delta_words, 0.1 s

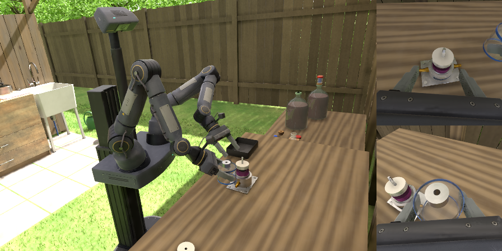R 115 565 873, 82 57 1, 1 0 -100, 75. L 150 565 1052, 53 65 -55, -72 0 -70, 78. Base. Camera 1560, -3 37 93, 100 8 0

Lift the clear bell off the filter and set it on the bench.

R left 16 down 47 near 23 cw 6 close 5 L right 6 down 4 near 18 tipnear 4 tipright 4 B500500500
